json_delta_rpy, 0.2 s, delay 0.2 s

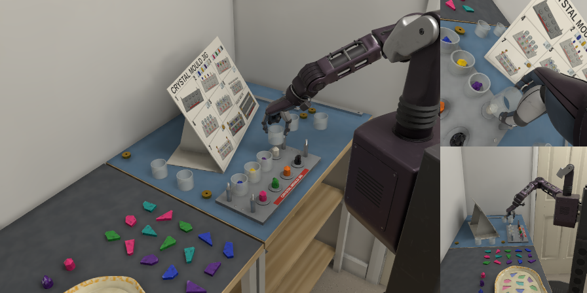R 493 9 104, 0 -1 -100, 69 72 -1, 28, tips 13 12 104, 13 67 105, 5 38 53, -8 35 47, -18 35 43. Base. Camera -375 554 759, 76 -32 -57, -42 -90 -6

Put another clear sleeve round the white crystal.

{"arm": {"position": {"x": -1.0, "y": 0.6, "z": -2.6}, "grip": 0.15}}
